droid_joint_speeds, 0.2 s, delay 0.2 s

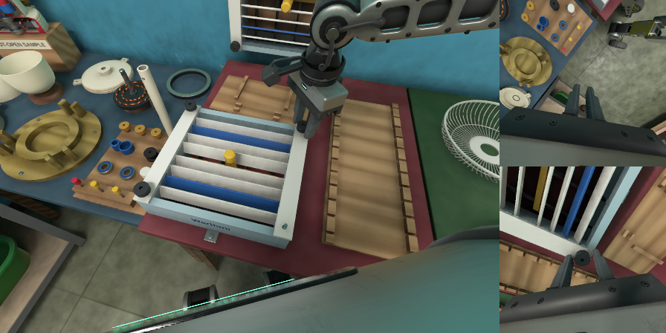R joints 102 50 -113 113 -88 75 -39, 404 -205 86, 0 0 -100, 98 18 0, 37. L joints 112 77 -84 114 -73 113 -49, 340 349 277, 0 0 -100, -100 0 0, 13. Torso joints 361. Base. Head -13 57. Camera 108 -16 440, 52 -12 -84, -23 -97 0

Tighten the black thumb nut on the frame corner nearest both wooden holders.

[-0.03, 0.00, 0.04, -0.02, 0.01, 0.03, -0.61, 0.96, 0.00, 0.00, 0.00, 0.00, 0.00, 0.00, 0.00, 0.88, 0.001, 0.000, 0.000, 0.00, 0.00, 0.00]
